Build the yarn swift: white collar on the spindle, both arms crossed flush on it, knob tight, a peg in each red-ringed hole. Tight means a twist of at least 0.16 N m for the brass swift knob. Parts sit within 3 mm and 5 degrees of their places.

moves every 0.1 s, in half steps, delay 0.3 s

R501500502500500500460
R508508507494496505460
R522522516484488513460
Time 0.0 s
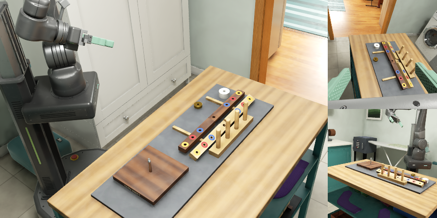C539 R444651528580550533552470420110e383591597

R540540529469474523500
R556556539456458532460
R564564541446444535477
R563564539444436536500
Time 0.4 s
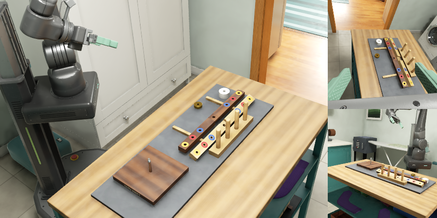C539 R447655530575557534559467426098e383591597

R558558538445430533500
R554552535448428529500
R550548531451424527500
R549544529455420526500
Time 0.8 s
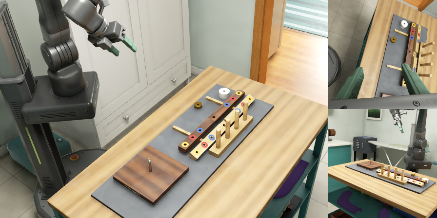C539 R460668538542585531590466472064e386591596

R550542526459418526500
R549542524461418525500
R548540523465416523500
R548536523466414522500
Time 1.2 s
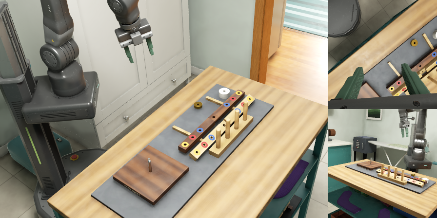C539 R471678544510599513592486537064e395592594

R548536523469414523500
R550536524472414524500
R552536523473414523500
R552534523473412523500
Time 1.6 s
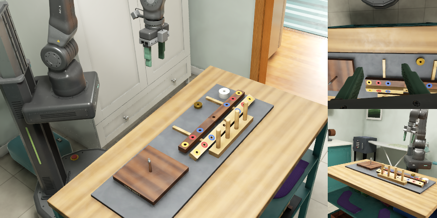C539 R482687549492599486552516584064e408595595

R552536523474412524500
R555536523477412525500
R558538524477412525500
R558538526477412525500
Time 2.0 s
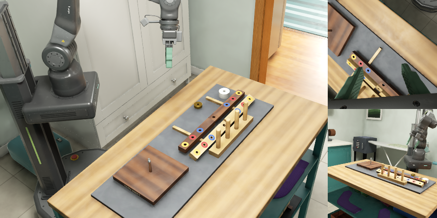C539 R493695554492592461487538592064e418598599

R559540528477412525500
R560542530477412525500
R563544530477412525500
R567546533476412528500
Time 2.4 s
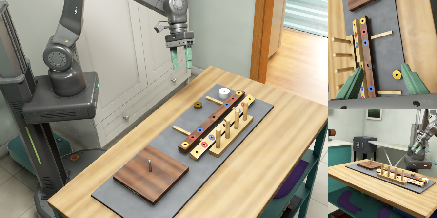C539 R506703559506583445428542556064e427602603

R570552536476414528500
R574558538477414525500
R572560539476416524500
R570562540478422523500
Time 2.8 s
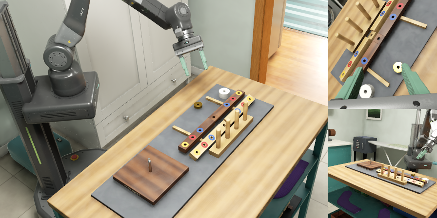C539 R520713567527577442404528492064e436606606

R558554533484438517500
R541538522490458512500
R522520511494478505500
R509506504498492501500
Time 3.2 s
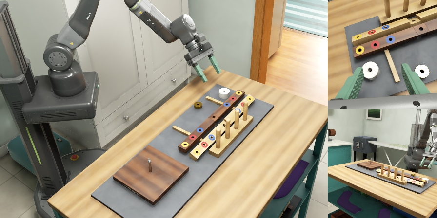C539 R536726576546574451423505436064e447614606

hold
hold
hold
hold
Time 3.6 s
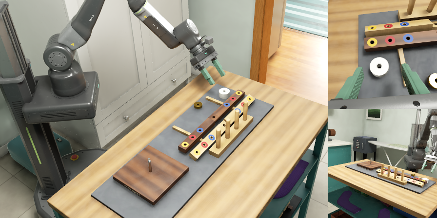C539 R540731578550574455433500425064e452618605

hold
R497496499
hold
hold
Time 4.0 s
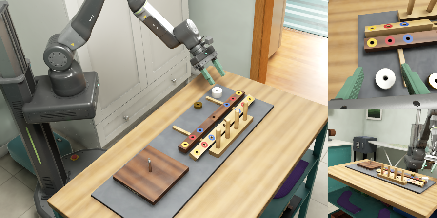C539 R540731578550574455433500426064e452618605

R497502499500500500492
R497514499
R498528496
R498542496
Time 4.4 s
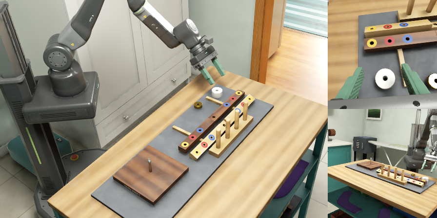C539 R540730578550574455433500426064e452618605

R498548496
R498548496
R498540496
R497532499500498500500
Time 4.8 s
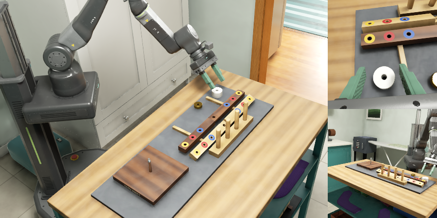C539 R540737577550575455433500426056e455621604

R497524499
R497512499
hold
hold
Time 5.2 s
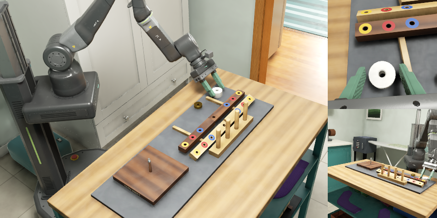C539 R540746577550575456434500425056e461626602

R498498501500500500460
R500498500500500500460
R500498500500500500460
hold
R498500501500500500460
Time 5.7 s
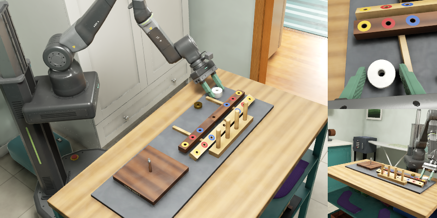C539 R540747577550575456434500425056e461627602

R498500501500500500490
R498500501500500500490
R498500501500500500490
hold
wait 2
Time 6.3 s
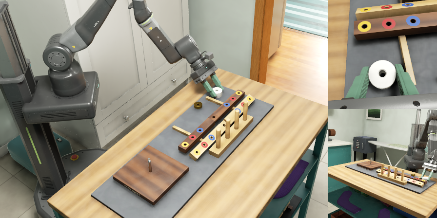C539 R540747577550575456434500425043e462627602

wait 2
R498480501
R497456499
R493426495500502500500
R488410486
R477408469499506498500
R466420448499510498500
R454442429500512500500
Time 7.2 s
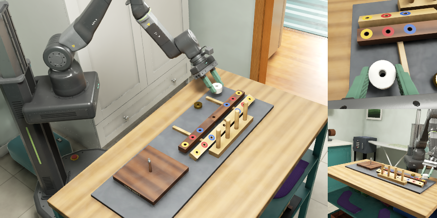C539 R540739576549575456433500425043e457622603

R445466416500512500500
R442484410500514500500
R442494409500516500500
R442498409498516501500
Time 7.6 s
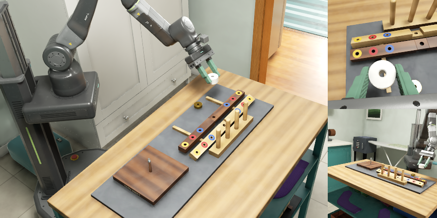C539 R533722566547575453429500429043e445612600

R441498407498514501500
R439498408500514500500
R440498410500514500500
R440498410500516500500
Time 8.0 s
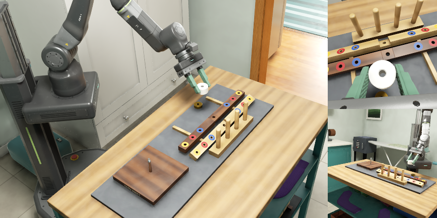C539 R521720546542575448422500437043e439609592

R440498410500516500500
R440498410499514498500
R440498410497514499500
R440498410498514501500
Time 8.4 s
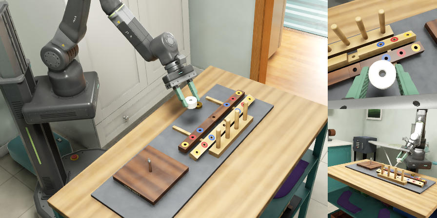C539 R509720527536575444416500446043e434607582

R441498411500516500500
R441498411500516500500
R441498411498514501500
R441496411498514501500
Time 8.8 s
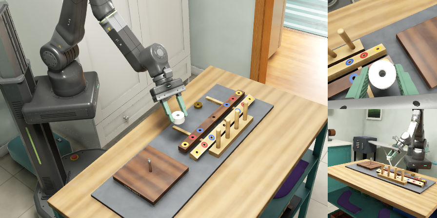C539 R497720507530575440411500455043e430607573

R441496411500514500500
R443498415500514500500
R447502424498514501500
R461508446498510501500
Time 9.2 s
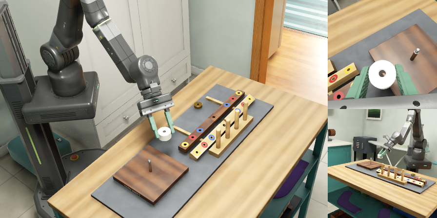C539 R484720487523575438406500465043e426609564

R476512467500506500500
R491508487
R496502497
hold
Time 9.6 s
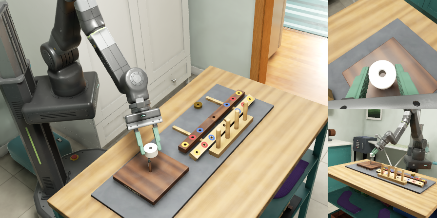C539 R474722471517575436404500474043e424612556

hold
hold
hold
R500498504
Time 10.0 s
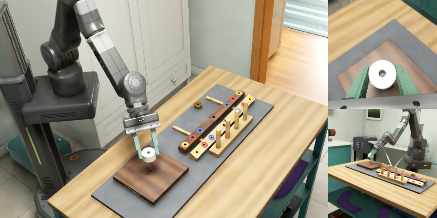C539 R473723469517575436403500475043e424613554

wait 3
R497502506
R495508507
R496512505
R497514504
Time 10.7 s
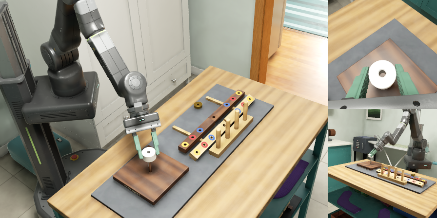C539 R473723469517575436403500475043e424613555

R499514503
R499514503499500498500
R498514501
R496512502
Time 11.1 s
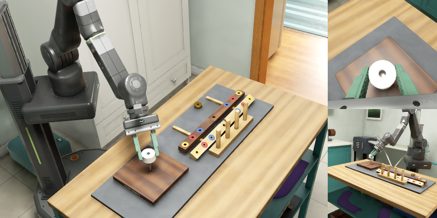C539 R472725470517575436403500475043e424613553

hold
R499502503
hold
hold
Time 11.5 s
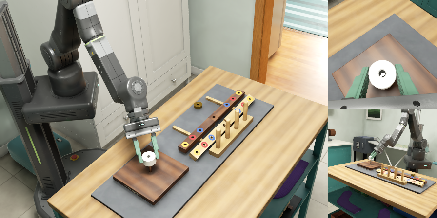C539 R472729470517574435403500475043e424615551

R499516503
R499534503
R499542503
R498536501
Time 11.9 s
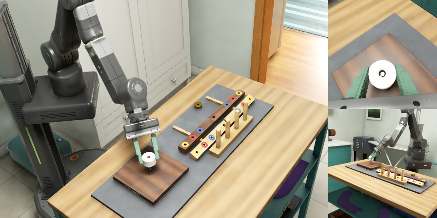C539 R472729470517574436403500475043e424615551

R498528501
R499520503
R499510503
hold
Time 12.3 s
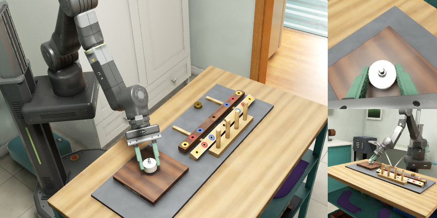C539 R472737470517575436403500475043e426619546

hold
R499500503500500500517
hold
hold
R498498501
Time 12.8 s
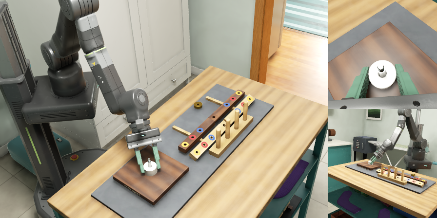C539 R472740470517574435403500475043e426621544

hold
hold
hold
hold
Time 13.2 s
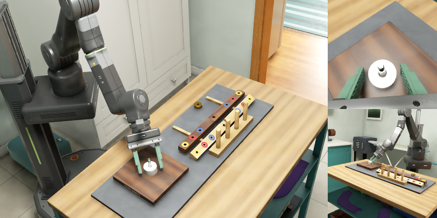C539 R472740470517575436403500475060e426621544

R499476503
R499450503500502500500
R502424504497510495500
R504414503495522487492
R510434502492548472500
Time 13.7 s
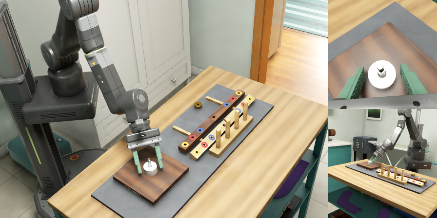C539 R472738470517575436403500475060e426620545

R514464502490572458500
R520488503488582450500
R519496506487582448500
R517500507489582447500
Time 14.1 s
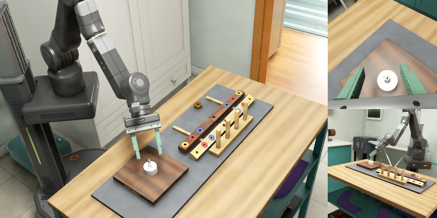C539 R473723470513571431401511493060e425613554

R517502507489582447500
R516504510490582446500
R517506511490582446500
R518506513493582447500
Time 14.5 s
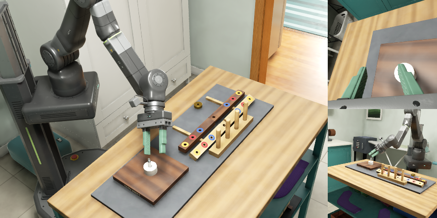C539 R478722471493564423424547546052e436618557

R519508515494584449500
R521508514497584450500
R522510516499584451500
R523512518502584452500
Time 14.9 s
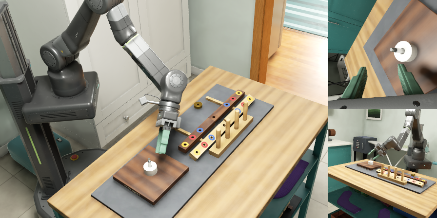C539 R482723473473566430486569571052e446625559

R525512518505584453500
R530512518507586453500
R531514520513586455500
R533514521519586459500
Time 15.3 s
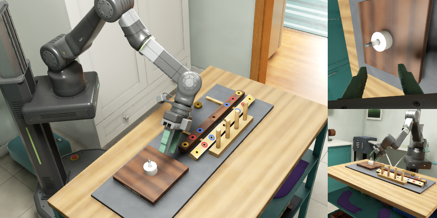C539 R487726476461578451553562558052e452632557

R536514522525586460500
R539514523533584463500
R542514525541582465500
R547514525549578468500
